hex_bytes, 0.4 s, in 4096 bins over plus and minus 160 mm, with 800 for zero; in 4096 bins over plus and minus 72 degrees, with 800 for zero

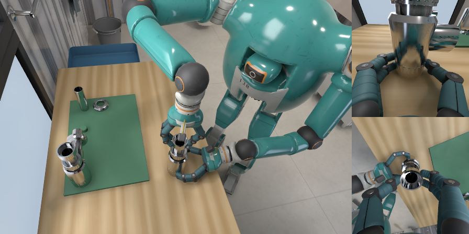R 57 563 373, -1 100 -1, -99 -1 10, 38, tips 0 -27 145, 12 28 146, -12 29 146. L 64 723 376, -95 27 -15, -16 1 99, 54, tips 0 36 145, 12 -36 146, -12 -35 146. Base. Camera 1508, 6 77 63, 100 -7 0

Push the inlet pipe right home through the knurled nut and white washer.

800800800800800800A048007428288008AF8198008AF81A800800800800800800B04800800800800800800800800800800800800
